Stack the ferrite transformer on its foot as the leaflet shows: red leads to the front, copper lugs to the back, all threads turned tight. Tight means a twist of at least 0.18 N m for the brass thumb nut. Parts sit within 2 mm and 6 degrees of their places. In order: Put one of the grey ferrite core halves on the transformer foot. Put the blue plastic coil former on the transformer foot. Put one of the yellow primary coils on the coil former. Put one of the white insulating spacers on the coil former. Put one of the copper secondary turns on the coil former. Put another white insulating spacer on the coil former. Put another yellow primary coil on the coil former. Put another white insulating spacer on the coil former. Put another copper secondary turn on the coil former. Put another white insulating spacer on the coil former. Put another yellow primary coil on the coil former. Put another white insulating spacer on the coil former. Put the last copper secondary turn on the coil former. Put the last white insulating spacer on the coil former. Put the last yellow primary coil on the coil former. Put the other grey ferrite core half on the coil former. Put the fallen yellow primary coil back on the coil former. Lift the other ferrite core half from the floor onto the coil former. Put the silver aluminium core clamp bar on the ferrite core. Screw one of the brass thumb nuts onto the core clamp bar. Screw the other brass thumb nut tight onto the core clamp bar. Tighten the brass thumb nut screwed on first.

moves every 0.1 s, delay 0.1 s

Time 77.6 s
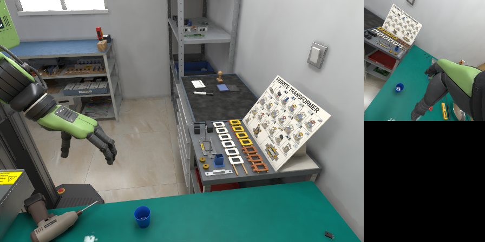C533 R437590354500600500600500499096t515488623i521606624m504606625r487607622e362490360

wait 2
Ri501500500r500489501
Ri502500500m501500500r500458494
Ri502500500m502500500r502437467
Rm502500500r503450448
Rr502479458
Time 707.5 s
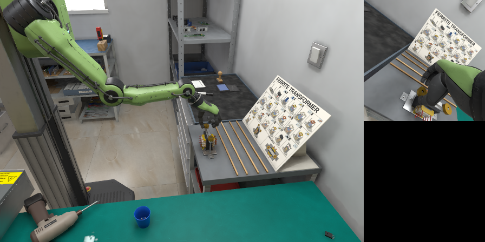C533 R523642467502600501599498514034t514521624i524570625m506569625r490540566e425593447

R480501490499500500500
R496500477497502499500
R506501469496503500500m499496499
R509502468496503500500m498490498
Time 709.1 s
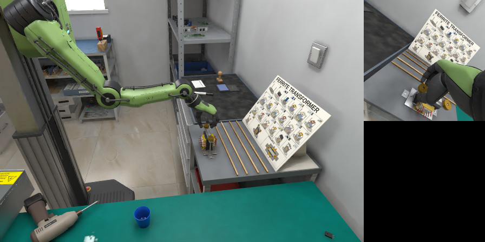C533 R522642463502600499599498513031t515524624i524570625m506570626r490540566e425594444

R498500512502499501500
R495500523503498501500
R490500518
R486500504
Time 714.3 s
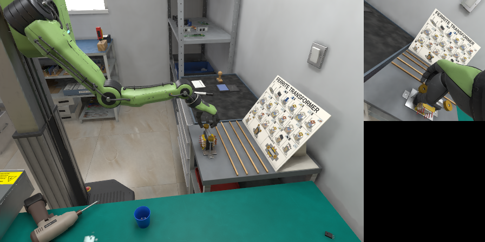C533 R522642463502600500599498512030t515525624i524569625m506570625r490540566e425593445

R488500517502498501500
R485500503
R491500487499501499500
R501500475497502499500
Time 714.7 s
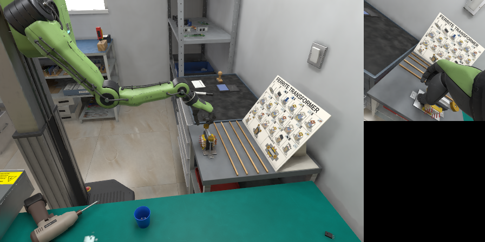C533 R517642468501600502599498515031t515524624i524569625m506570625r490540566e420596446

R507501467496503500500
R508502468496503500500m498491498
R513501482m499493498
R518499503500500500500i498495499m500499499
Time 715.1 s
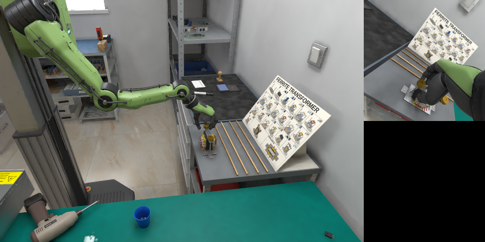C533 R520643457502600496599498512032t515524624i525572626m506570625r490540566e424595442

R514499524503498501500i499499500m500501500
R503500534504497501500
R485500526504498500500
R474499511t505506500
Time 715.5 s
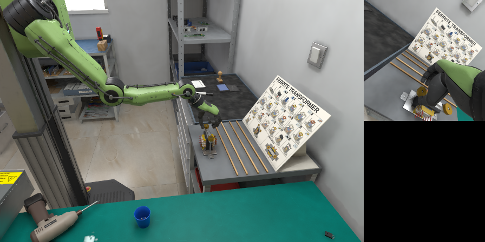C533 R523642467501600501599499514035t513520624i523570625m506570625r490540566e425593447

R480500491499500500500
R496500477497502500500t500501500
R506501469496503500500
R509502468496503500500m498490498
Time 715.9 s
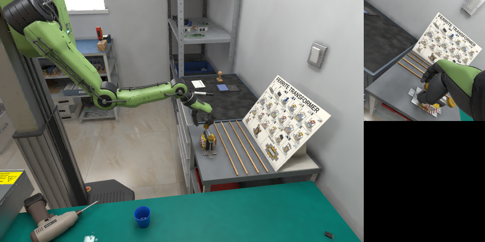C533 R518642463502600499599498513035t515524624i524571626m507578627r490540566e422596443

R513501482m499492498
R517500502501500500500i499495499m500498500
R514499524503498500500i500499500m501501501
R505500532504497501500
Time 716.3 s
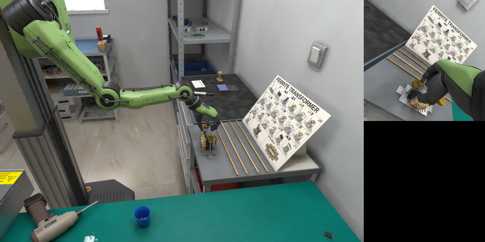C533 R524642459502600498599498512030t515524624i523569625m506568625r490540566e427592444

R496500515502499500500m500501500
R492499494499501499500t507507500
R493500488t503505500
hold
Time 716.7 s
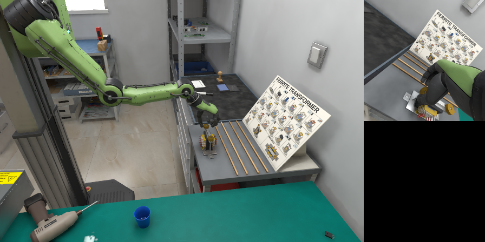C533 R522642464502600499599498513032t515523624i524569626m506569625r490540566e426593445

R499500499t499500500
Rt499499500
hold
R500500500499499500500t500497500i500502500m500502500
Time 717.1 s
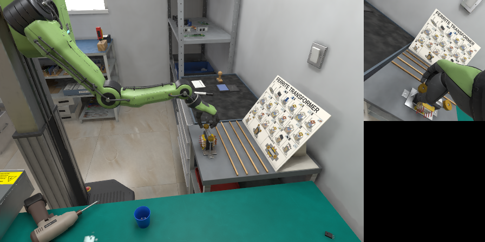C533 R522642463502600499599498513030t515524624i524569626m506569625r490540566e425594444

R500501500495493499500
R499501502491487498500t500498500i500502500m500502500
R498501503487481497500
R498501504485478496500
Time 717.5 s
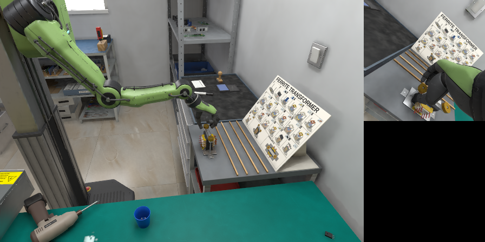C533 R521643462505599490596498527035t515522624i524572626m506572625r490540566e424594445

R499500503488482497500
R500500502492488498500
R500500501496494499500
hold
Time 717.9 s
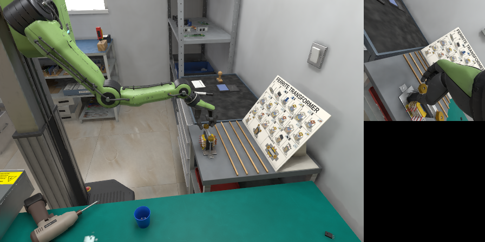C533 R521643463513596476587500549035t515522624i524572626m506572625r490540566e424594447

hold
hold
Rt500506500i500494500m500495500
hold
Rt500506500i500494500m500495500
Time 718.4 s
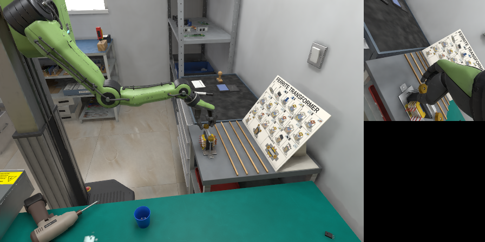C533 R521643463513596476587501549027t515526625i524567626m506568625r490540566e424594447

Rt500505500i500494500m500495500
Rt499500500i500494500m500495500
Rt500499500i500494500m500495500
Ri500499500m500495500
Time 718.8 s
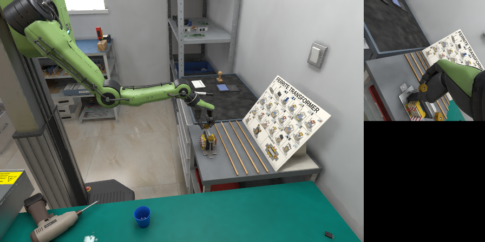C533 R521643463513596476587500549021t515527625i524562626m506563626r490540566e424594447

Rt501516496i499493498m500495498r500500499
Rt503531489i498487495m499490495r500500497
Rt503532488i498486494m499489494
R501500499501502500500t502527490r500500497
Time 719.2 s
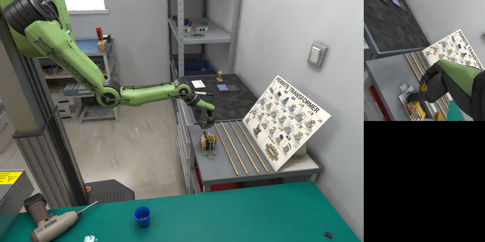C533 R521643463513596476587501549016t516530624i524561626m505562625r490540564e424594447

R501499499504506501500t502528490i497485495m500487494r500500497
R501499499507510502500t502530488i497485495m500487494
R502499498510514503500t503532487i496484494m500485493r500500497
R502499497512517503500r500501497
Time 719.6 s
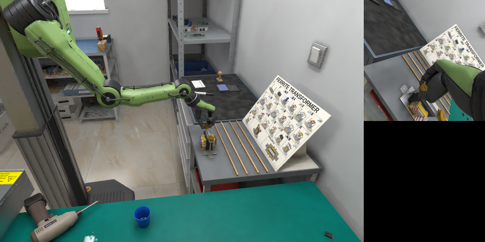C533 R521643463507598484593499536016t515530624i524560626m506562625r490540561e425594446

R502499497513518503500t504534485i497483493
R501499497513519502500t505537483i497481492m499483492r500501498
R501500497513519502500r500501498
R501500497513519502500
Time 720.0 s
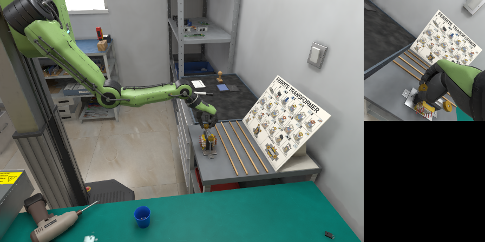C533 R522643463502600502600498509016t514530624i524559625m507562625r490542557e425594444

R500500497513519501500i497482492r500501499
R500500497512517500500
R499500497511515500500
R499500498509512500500t506538482r500501499
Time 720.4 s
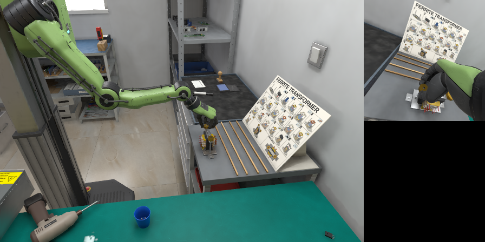C533 R522643462504598519599500483015t514530624i525558625m508562625r490542556e423595443

R500500498507509500500
R500500499504506500500
hold
hold
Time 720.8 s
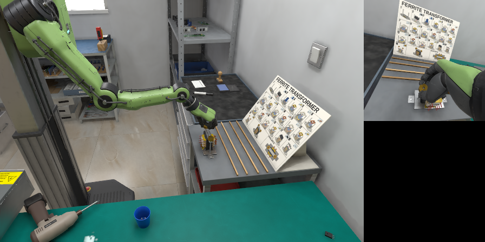C533 R522643462506596526597501474015t514530624i525558625m508562625r490543556e422595442

R500500499500500500500t505529488i496488495m498486494
Rt502511497i499496498m499495498
Rt500499500i500501500m500501500
Rt500498500i501502500m500502500
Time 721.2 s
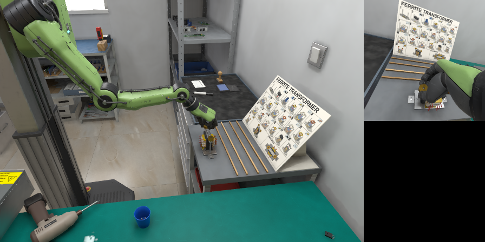C533 R522643462506596526597501474018t515528625i525560625m508563625r490543556e422596442

Rt500498500i500503500m501503500
Rt499497500i500504500m500504500
Rt500493499i500512499m500509500r500498504
Rt500494499i499510500m499506500r500497506
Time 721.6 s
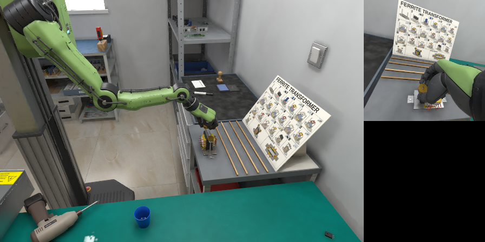C533 R522643462506596526597501474028t514524625i525566625m508568625r490543556e422595442

Rt500497500i499506500r500498508
Rm499501500
R499500501499499500500t500501500i499500500r500500504
R499500502495494499500
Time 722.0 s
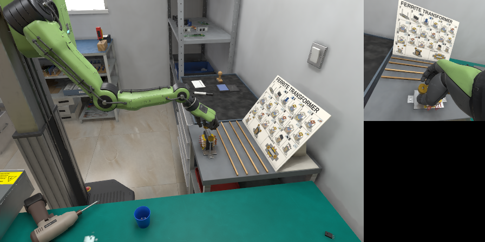C533 R522643462506597525597501475036t515521624i524572625m507572625r490541564e422595442

R499501503491487499500
R498501504486480498500r500500501
R498501504482475498500
R499501504480473498500
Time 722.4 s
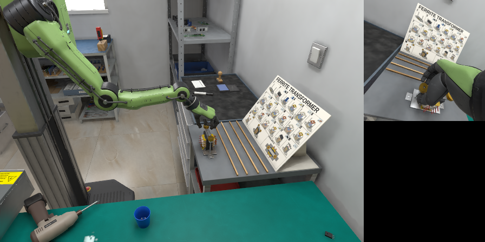C533 R521643463504600507600496502036t515521624i524572625m507572625r490540566e423595444

R500500503480473497500
R500499503482475497500
R500498503484478497500
R501498502488483498500
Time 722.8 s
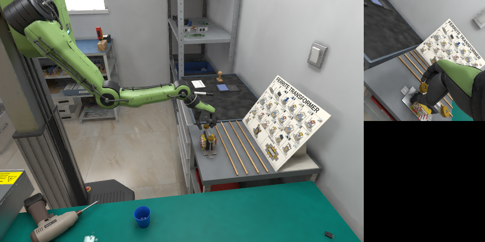C533 R521643463510598482592498540036t515521624i524572625m507572625r490540566e423594446

R501499501492489499500
R500500501496495500500
R500500500499498500500
R500500500
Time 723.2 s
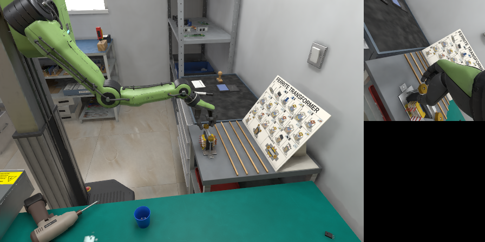C533 R521643463513596475587501549036t515521624i524572625m507572625r490540566e424594447

hold
Rt500503500i500497500m500496500
Rt500504500i500496500
Rt500504500i500496500m500496500
Rt500504500i500496500m500496500
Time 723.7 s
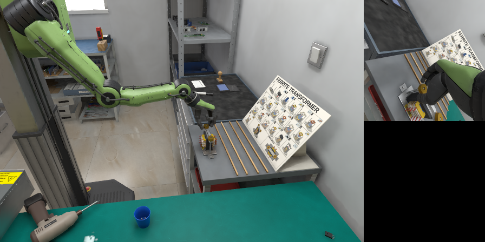C533 R521643463513596476587501549029t515525624i524568625m507568625r490540566e424594447

Rt500503500i500496500m500496500
Rt500503500i500496500m500496500
Rt500504500i500496500m500496500
Rt500499500i500496500m500496500
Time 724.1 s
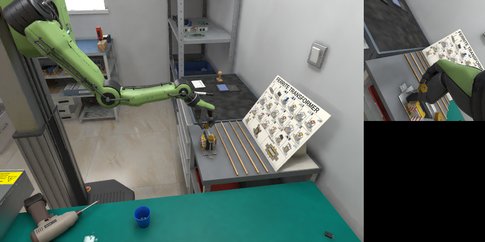C533 R521643463513596476587501549021t515528624i524564625m507564625r490540566e424594447

Ri500496500m499500500
Rt501508498i499498499m499497499
Rt502523494i498491497m499490496r500500497
Rt503528490i498488495m500487494
Rt502525491r500500497
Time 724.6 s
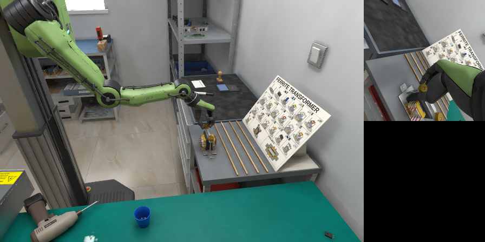C533 R521643463513596476587501549017t515530624i523562625m506562625r490541564e424594447

R501500500503504501500t502526490i498486495m499486494r500500497
R501499499506508502500t502527490
R501499498509512502500r500500497
R502499498511516503500t504528489m500486494r500501497
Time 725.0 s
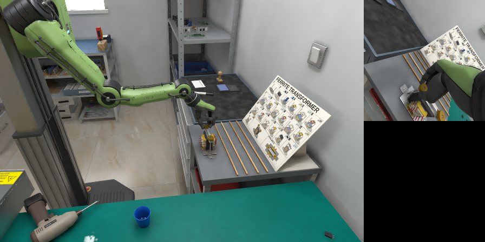C533 R521643463509598482592499539016t514530624i524561625m505561625r490541561e424594446

R502499498512518503500t505529489i497486495
R501499497513519503500t505529488r500501497
R501499497513519502500t506533486i497484494m500485493
R501500497513519501500r500501498
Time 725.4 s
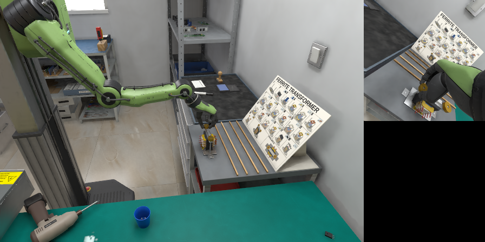C533 R521643463501600500599499512016t513531624i524561625m505561625r490542557e425594445

R501500497513518501500t506534485i497483493m500484492
R500500498513518501500t507535483i497482492r500501499
R500500498512516500500t507535484
R500500498510513500500
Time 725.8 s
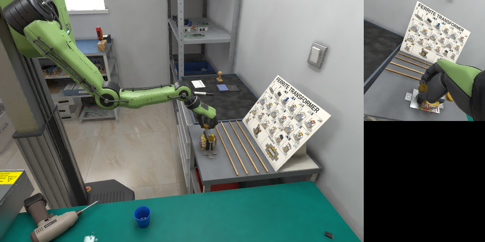C533 R521643462503598518599500486015t513531624i525560625m506561624r490543556e423595443

R500500499508510500500
R500501499506508500500
Rt510536483i495484493
hold
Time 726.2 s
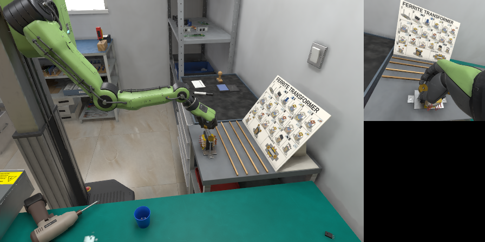C533 R522643462506597525597501475015t511530624i525559625m507561623r490543556e422595442

hold
Rt506519494i498491497m499492497
Rt500501500i501499500m500499500
Rt500499500i501501500m500501500
Rt500498499i500503499m501503500
Rt501497499i500503499m500504500
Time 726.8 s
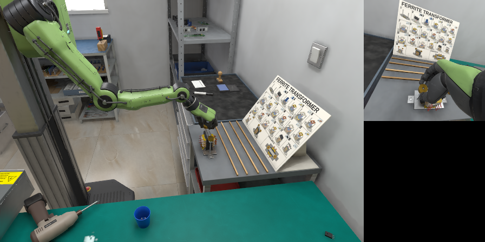C533 R522643462506597526597501475020t510527624i525562625m506562623r490543556e422595442

Rt502493500i500508500m500509501r500499502
Rt503493501i499509501m500513502r500498506
Rt503496501m500509502r500498508
Rm500501501r500498506
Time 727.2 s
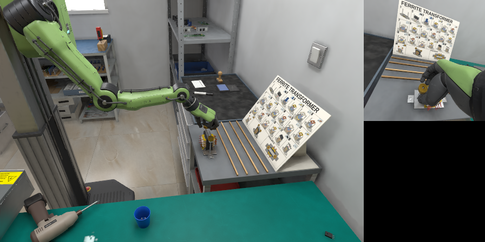C533 R522643462505597526597501474037t513521624i525571625m507574625r490541561e422595442

Rt502501500i499501500r500499504
R499499501498497499500r500500503
R499500502493491499500
R499501503488484499500
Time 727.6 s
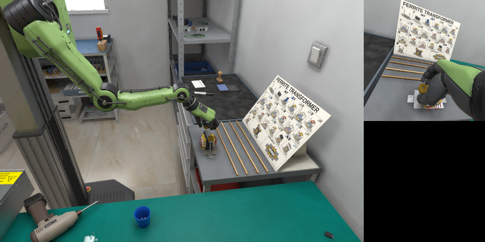C533 R521643462505598522598499480035t515521624i524572625m507572625r490540566e422596442

R499501504484478498500
R498501505481474498500
R499500504480472497500
R500499503480473497500
